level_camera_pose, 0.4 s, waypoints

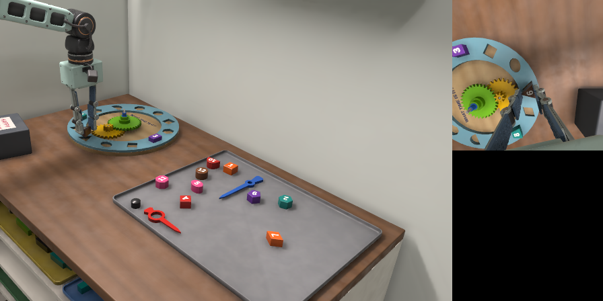R -350 577 1203, 1 100 -1, -65 0 -76, 29. Base. Camera 639, 4 46 89, 100 -8 0
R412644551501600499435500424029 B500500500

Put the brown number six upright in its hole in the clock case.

R413648551501600499435500424000
